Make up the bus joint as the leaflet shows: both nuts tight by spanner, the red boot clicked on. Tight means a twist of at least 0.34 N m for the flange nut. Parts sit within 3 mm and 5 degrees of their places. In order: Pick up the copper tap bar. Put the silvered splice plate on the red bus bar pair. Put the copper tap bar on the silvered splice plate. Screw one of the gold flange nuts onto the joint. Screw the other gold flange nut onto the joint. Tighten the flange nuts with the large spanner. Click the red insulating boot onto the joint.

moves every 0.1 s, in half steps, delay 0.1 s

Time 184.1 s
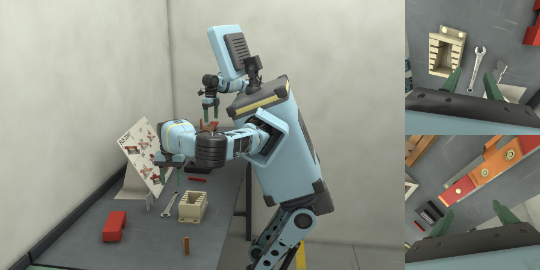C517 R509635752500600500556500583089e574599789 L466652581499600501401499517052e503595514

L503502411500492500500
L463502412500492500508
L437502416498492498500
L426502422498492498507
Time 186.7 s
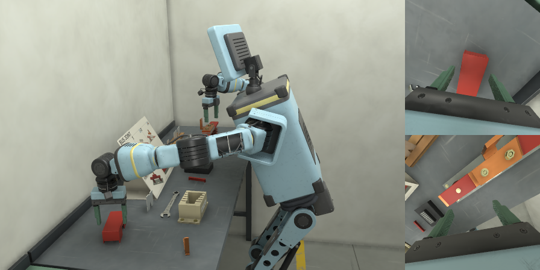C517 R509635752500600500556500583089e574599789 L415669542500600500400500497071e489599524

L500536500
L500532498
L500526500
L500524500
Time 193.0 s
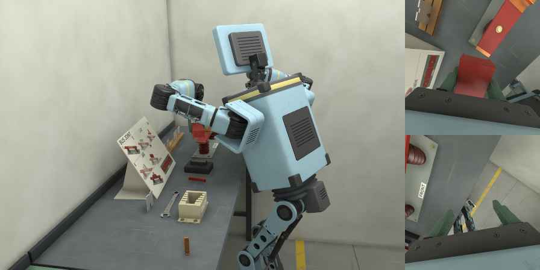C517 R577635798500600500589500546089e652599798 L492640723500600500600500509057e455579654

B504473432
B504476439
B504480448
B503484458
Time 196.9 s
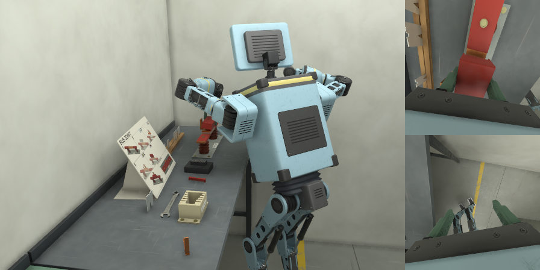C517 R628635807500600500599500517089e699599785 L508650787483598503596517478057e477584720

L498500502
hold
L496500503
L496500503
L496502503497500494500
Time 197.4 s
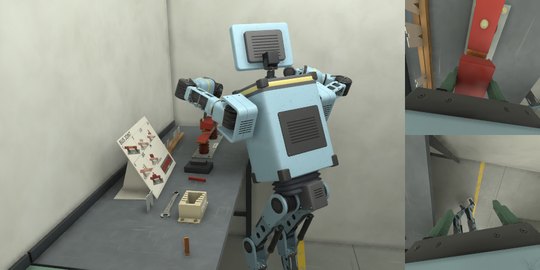C517 R628635807500600500599500517089e699599785 L508650788483598503596517478057e477585721

L498504500496500488500
L498504500496500484500
L498502500498500484500
L498502500498500484500
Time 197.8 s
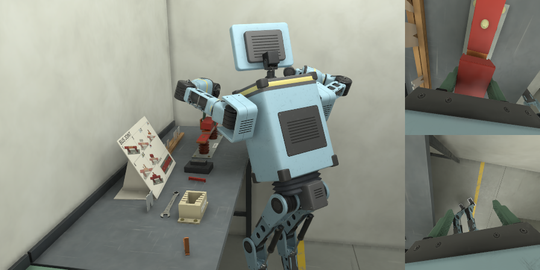C517 R628635807500600500599500517089e699599785 L508651788490600501597510478057e475587720

L498504500498500488500
L498508500499502494500
L500510500500502498500
L500512500
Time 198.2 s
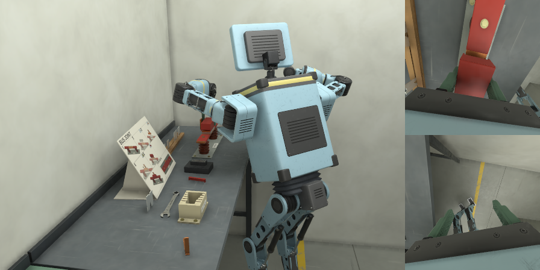C517 R628635807500600500599500517089e699599785 L507652788499600499598501478057e473589719

L498512500
L498510500
L498510500
hold
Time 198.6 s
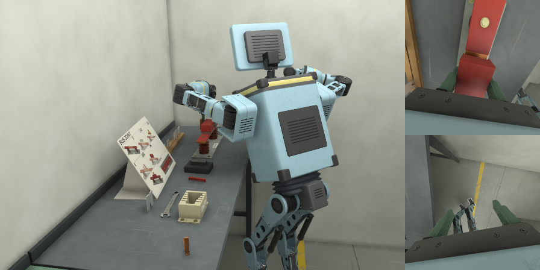C517 R628635807500600500599500517089e699599785 L507654788499600499598500478057e473591719

hold
hold
L500502500
L500506500
L500512500
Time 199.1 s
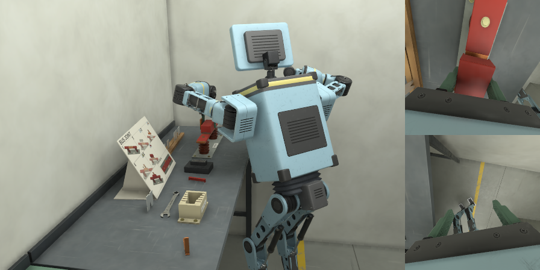C517 R628635807500600500599500517089e699599785 L507655788499600499598501478057e473591719

L498512500
L498512500
L498510500
L500512500
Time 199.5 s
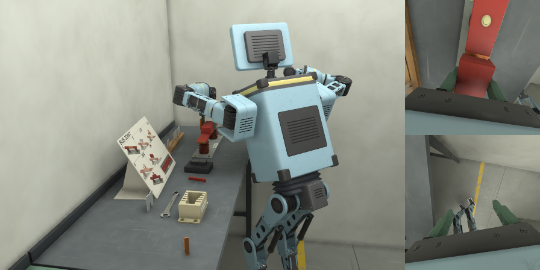C517 R628635807500600500599500517089e699599785 L507657788499600499598501478057e473592719

L500516500
L498520500
L498526500
L500530500
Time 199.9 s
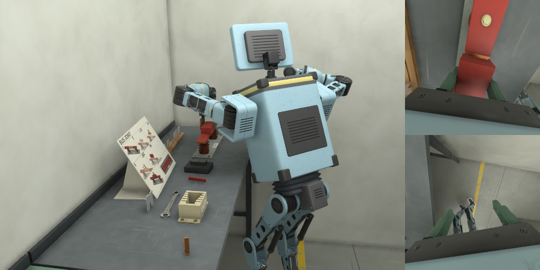C517 R628635806500600500599500517089e699599785 L507658788500600499598500478057e473593720

L500534500
L500538500
L500542500
L500544500
R497502505 L498502502500500500500
hold
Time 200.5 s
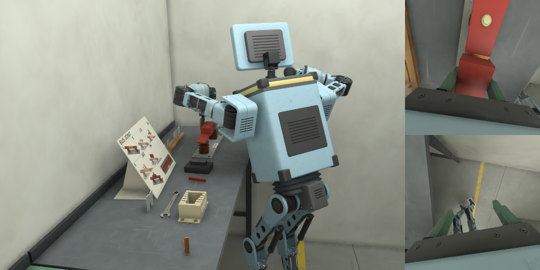C517 R628635806500600500599500517089e699599785 L507658788500600499598500478057e473593720

hold
hold
hold
hold
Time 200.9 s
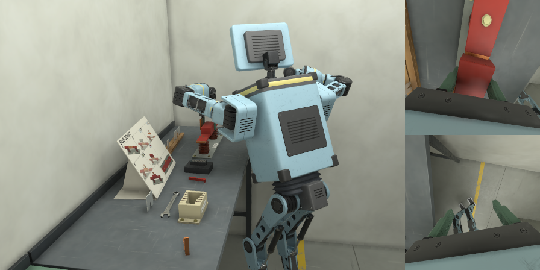C517 R628635807500600500599500517089e699599785 L507658788500600499598500478057e473593719

L500500500
L500498500
L500496500
L500494500
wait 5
L500496500
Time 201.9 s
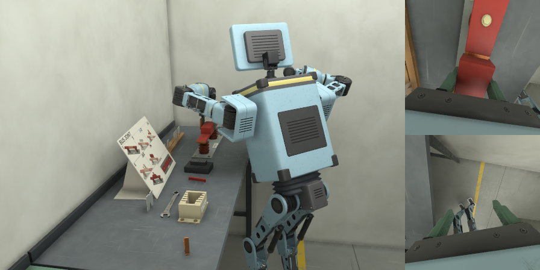C517 R627635807500600500599500517089e699599785 L507658788500600499598500478057e473593719

L500500500500500502517
hold
hold
L500504500498500500500
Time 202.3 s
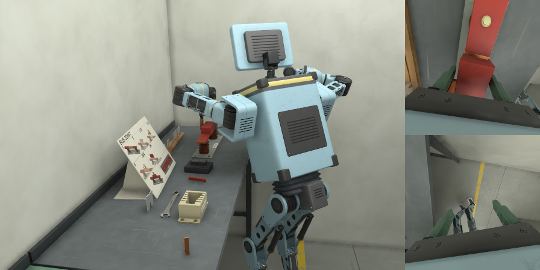C517 R628636807500600500599500517089e699599785 L507657788499600500598501478074e473593719

hold
hold
hold
L500476502
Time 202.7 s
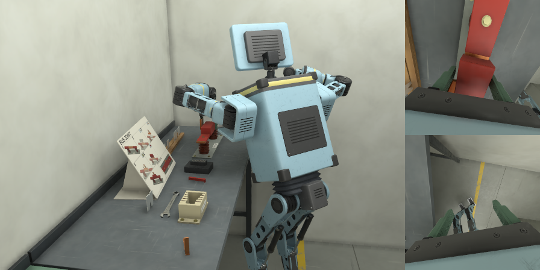C517 R627636807500600500599500517089e699599785 L507658788499600499598500478074e473593720

L501450504
L501432506
L503432504
L502430502
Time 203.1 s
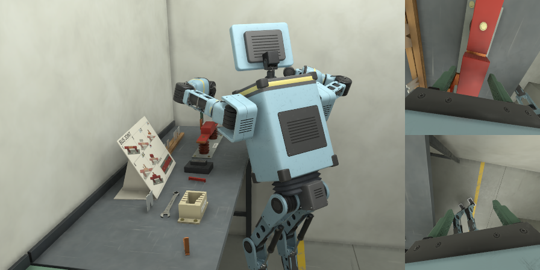C517 R628636807500600500599500517089e699599785 L507647789499600499598501478074e474589719

L497436492
L486460460
L475484425500500500507
L466496404e439490418
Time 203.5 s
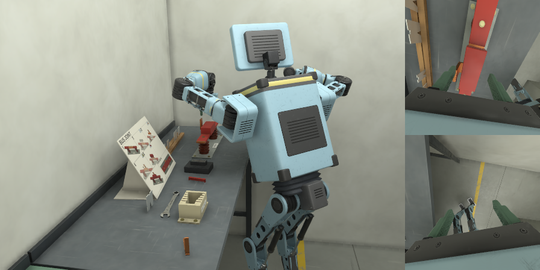C517 R628636807500600500599500517089e699599785 L506636784499600499598501478075e473583716

L465498396500500500507e444492409
L466500396e445498403
L466504396500500498500e452508404
L468498404
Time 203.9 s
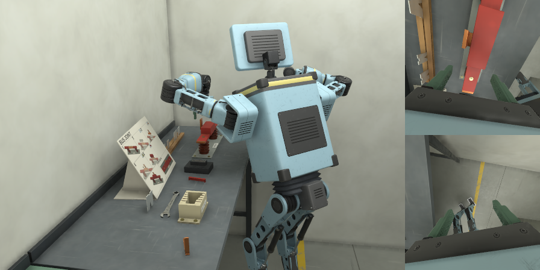C517 R628636807500600500599500517089e699599785 L498636762499600500598501478088e460582697

L471502411
L478500434
L485500456498500500503
L495500479
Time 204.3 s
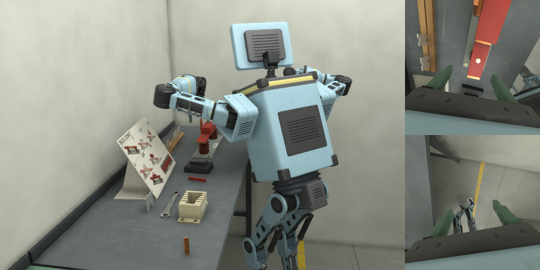C517 R627636807500600500599500517089e699599785 L492635745500600500598500478088e454584679

hold
L500500500
hold
hold
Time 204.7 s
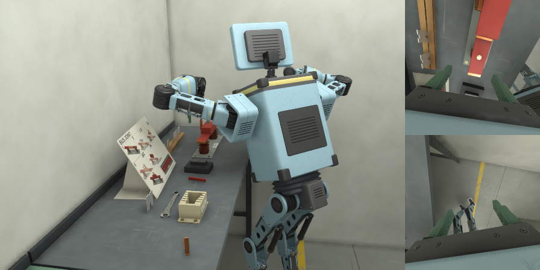C517 R628636807500600500599500517089e699599785 L492636744500600500598500478091e453585677

hold
hold
hold
hold
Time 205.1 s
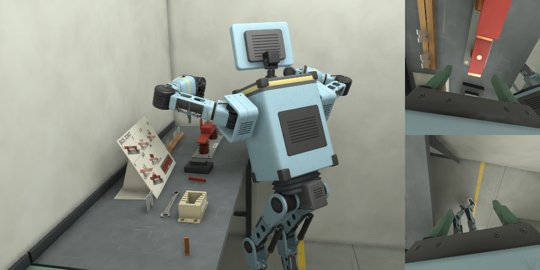C517 R627636807500600500599500517089e699599785 L492636743500600500598500478091e453585677

done
